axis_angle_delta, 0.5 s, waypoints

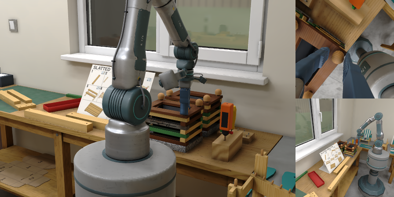R 351 -153 186, -1 0 -100, -100 0 1, 43. Base. Camera -1130 -325 647, 94 21 -27, 21 -98 0

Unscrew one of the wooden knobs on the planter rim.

position: 1.2 1.8 0.0; rotation: 0.00 0.00 -1.00 70.3
base: 0.0 0.0 0.0
